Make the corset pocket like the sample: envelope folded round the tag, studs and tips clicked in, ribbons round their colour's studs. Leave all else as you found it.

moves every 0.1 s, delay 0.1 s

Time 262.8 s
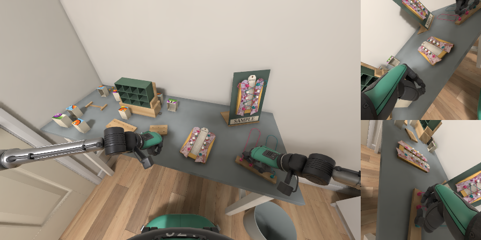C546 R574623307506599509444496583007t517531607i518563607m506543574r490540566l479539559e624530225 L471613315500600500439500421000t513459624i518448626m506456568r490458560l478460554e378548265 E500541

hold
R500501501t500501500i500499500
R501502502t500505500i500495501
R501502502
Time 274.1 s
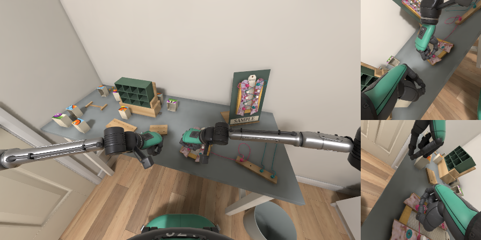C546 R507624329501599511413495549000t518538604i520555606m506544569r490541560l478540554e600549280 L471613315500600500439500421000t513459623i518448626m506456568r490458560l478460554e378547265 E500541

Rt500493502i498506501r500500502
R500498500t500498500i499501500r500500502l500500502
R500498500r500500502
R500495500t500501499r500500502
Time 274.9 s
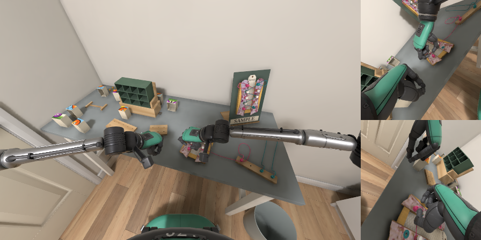C546 R506619329501599512413495549007t518531606i518564608m506543574r490540565l478539560e602546280 L471613315500600500439500421000t514459623i518448626m506456568r490458560l478460554e378547265 E500541

R515478497500503500500
R533486492500507500500e524487476
R550496487500511500500e532488462
R560500485500514500500 Lt501496499
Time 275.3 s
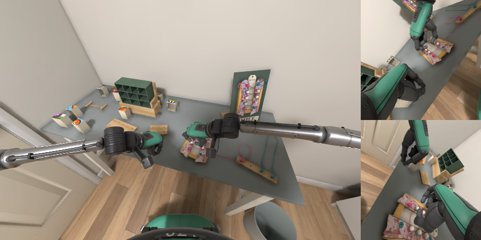C546 R517611327502599512417495555007t518531606i518564608m506543574r490540566l478539560e611541269 L471613315500600500439500421000t514459623i518448626m506456568r490458560l478460554e378547265 E500541

R562501485499514500500
R562501485499514500500
R562503485500514500500
R561505485500514499500
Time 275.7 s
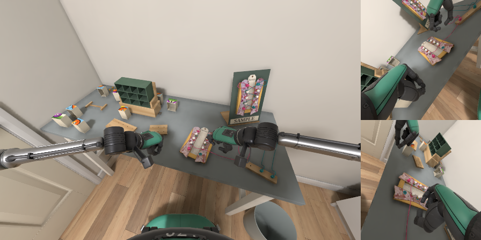C546 R543611320503599511430494571007t518531606i518564608m506543574r490540566l478539560e622536245 L471612315500600500439500421000t514459623i518448626m506456568r490458560l478460554e378547265 E500541

R557508486499513499500
R542511489499509500500
R526513493500505500500 Lt501497499
R512509497500502499500
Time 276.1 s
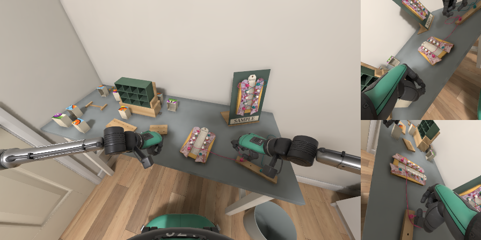C546 R564615315505599510443494582007t518531606i518564608m506543574r490540566l478539560e624532231 L471612315500600500439500421000t514459623i518448626m506456568r490458560l478460554e378547265 E500541

hold
hold
hold
hold
R500509499
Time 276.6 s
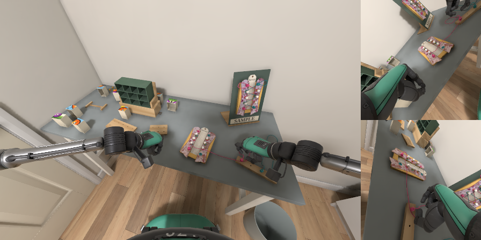C546 R566617314506599510444495582007t518531606i518564608m506543574r490540566l478539560e624532231 L471612315500600500439500421000t513459623i518448626m506456568r490458560l478460554e378547265 E500541

R500519498
R500519497
R500513498
R500506499
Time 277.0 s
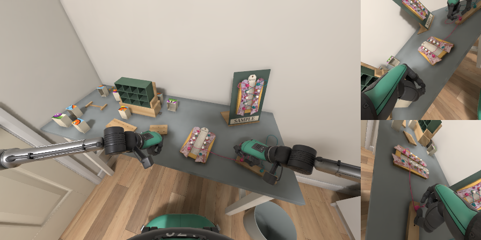C546 R566623314506599510444495582007t518531606i518564608m506543574r490540566l478539560e624534234 L471612315500600500439500421000t513459623i518448626m506456568r490458560l478460554e378547265 E500541

hold
R500500500
hold
Rt499502500i500497500
R500500501t500504500i501495500
Rt500504500i501495500
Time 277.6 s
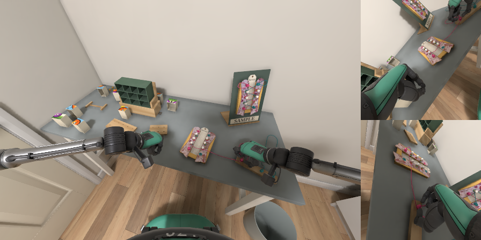C546 R566624314506599510444495582006t517532606i518562608m506543574r490540566l478539560e624534234 L471612315500600500439500421000t513459623i518448626m506456568r490458560l478460554e378547265 E500541

R501499501t500503500i500495500
Rt500502500i500495500
Rt500502500i501495500
R500500500t500498499i500499499
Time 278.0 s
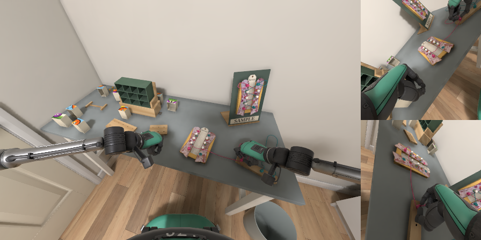C546 R566624314506599510444495582000t518535607i518556609m506543574r490540566l478539560e624534234 L471612315500600500439500421000t513459623i518448626m506456568r490458560l478460554e378547265 E500541

Rt500500499i500498498m500500499l501500499
Rt500502498i500497497m500500497r500500498l501500498
Rt501503499i501496499m500500497r500500497l501500497
Rm500500497r500500497
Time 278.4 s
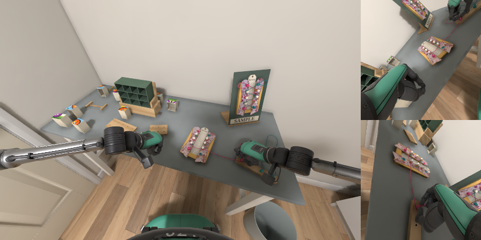C546 R566624314506599510444495582000t517536605i519554606m506543572r490540564l479539558e624534234 L471612315500600500439500421000t513459623i518448626m506456568r490458560l478460554e378547265 E500541

Rm500500497r500500497l500500498
Rt500501500i500499500m500500499r500500499l500500499
Rt499500500i500501500m500500502r500500502l500500501
Rt500499500i500502500m500500502r500500502
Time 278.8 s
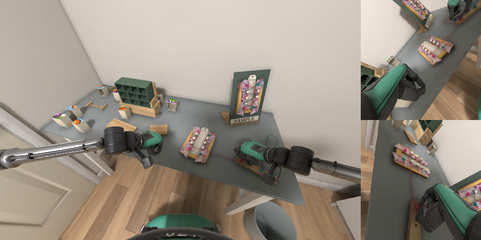C546 R566624314506599510444495582000t518536605i519553607m506543569r490540562l479539556e624534234 L471612315500600500439500421000t513459623i518448626m506456568r490458560l478460554e378547265 E500541

Rt500497500i500503500
Rt500496501i499503500
Rt500496500i499503500
Rt500497500i499507500m500500502r500500501l500500501
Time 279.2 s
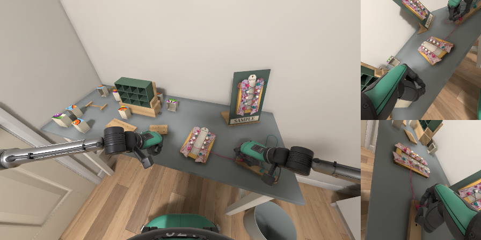C546 R566624314506599510444495582002t518533606i519556607m506543571r490540563l479539557e624534234 L471612315500600500439500421000t513459623i518448626m506456568r490458560l478460554e378547265 E500541

Rt500499501i499506501r500500502l500500502
Rt500499501m500500502
hold
Ri500501500
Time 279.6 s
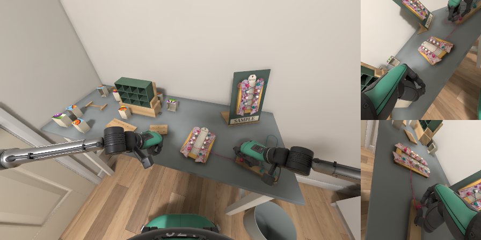C546 R566624314506599510444495582008t518530606i518563608m506543574r490540566l479539559e624534234 L471612315500600500439500421000t513459623i518448626m506456568r490458560l478460554e378547265 E500541

Rr500500501
Rm500500501
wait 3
R499498498
R499497497
hold
hold
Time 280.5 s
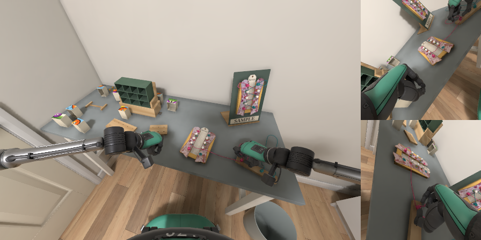C546 R566624313506599510444495582008t518530606i518563608m506543574r490540566l479539559e624533234 L471612315500600500439500421000t513459623i518448626m506456568r490458560l478460554e378547265 E500541

hold
Rt500505500i500495500
R499499499
Ri501495500
Ri501495500
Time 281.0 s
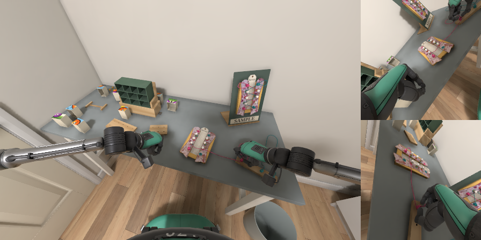C546 R565623313506599510444495582001t518535606i518559608m506543574r490540566l479539559e624533233 L471612315500600500439500421000t513459623i518448626m506456568r490458560l478460554e378547265 E500541

Rt500501500i501495500
Rt500502500i500495500
Rt500502500i500495500
Rt500503500i500495499
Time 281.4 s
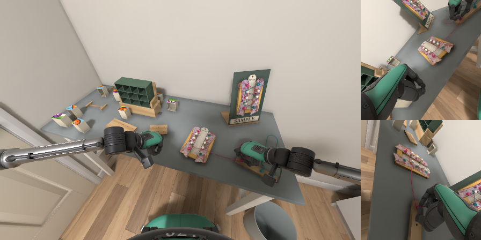C546 R565623313506599510444495582000t518537606i519553608m506543574r490540566l479539559e624533233 L471612315500600500439500421000t513459623i518448626m506456568r490458560l478460554e378547265 E500541

Rt500503500i501495499
Rt500504500
Rt500505500
Ri500499499
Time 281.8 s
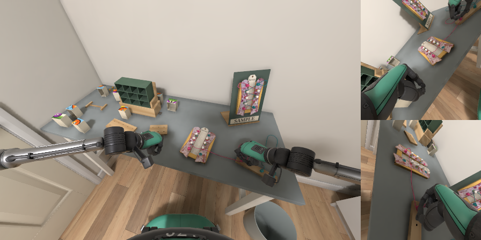C546 R565623313506599510444495582000t518539607i520551609m506543574r490540566l479539559e624533233 L471612315500600500439500421000t513459623i518448626m506456568r490458560l478460554e378547265 E500541

Rt500502498i500497498
R501501500t501504497i501494496m500500498r500500498l500500499
Rt501507495i502492494m500500497r500500497l500500497
Rt501507496i502492495m500500497l501500497
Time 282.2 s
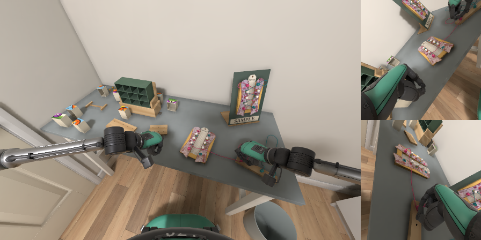C546 R566623313506599510444495582000t518539607i519551608m507543573r490540564l479539558e624533233 L471612315500600500439500421000t513459623i518448626m506456568r490458560l478460554e378547265 E500541

Rm500500497r500500497 Li500502499
Rm500500497r500500497l501501498
Rm500500497l500500498
Rm500500497r500500497l500500498
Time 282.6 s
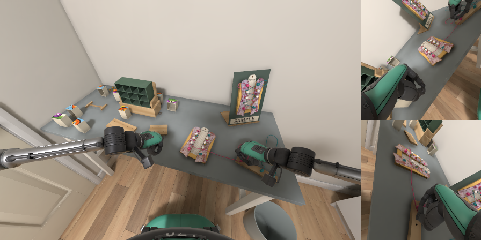C546 R566623313506599510444495582000t518539607i519550608m507543569r491540561l479540555e624533233 L471612315500600500439500421000t514459623i518448626m506456568r490458560l478460554e378547265 E500541

Rm500500497l500500498
Rm500500497r499500497l500501498
Rm500500497r499501498l500501498
Rr500501498
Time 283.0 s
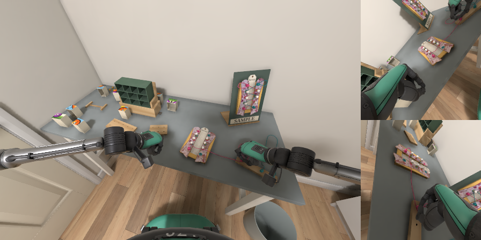C546 R566623313506599510444495582000t518539607i519550608m507543565r490541558l479541552e624533233 L471612315500600500439500421000t514459623i518448626m506456568r490458560l478460554e378547265 E500541

Rm500501498r500501499l500501499
Rr500501499l500501499
Rm500501499r500501499
Rr500501499
Rr500502499
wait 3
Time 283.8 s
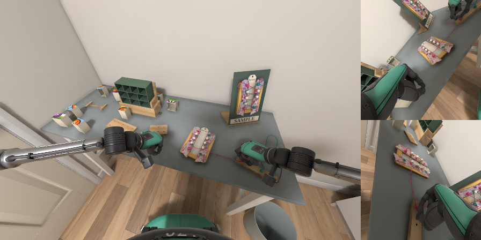C546 R566623313506599510444495582000t518539607i519550608m507545563r490543556l478542551e624533233 L471612315500600500439500421000t514459623i518448626m506456568r490458560l478460554e378547265 E500541

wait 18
Li500503499
hold
hold
Li501503499
hold
hold
hold
hold
hold
hold
Ri501493496
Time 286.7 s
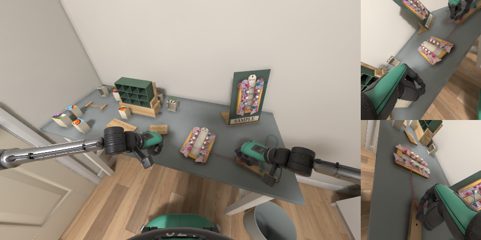C546 R566623313506599510444495582000t518539607i519550608m507545563r490543556l478542551e624533233 L471612315500600500439500421000t514459623i519448625m506456568r490458560l478460554e378547265 E500541

Rt500503497i500497497m500500502r499499502l500499501
Rt500497499i498506499m500499507r500499504l501499503
Rt500493501i497512501m500499507r500498508l501497506
Rt500493501i498511501r500499505l501498507
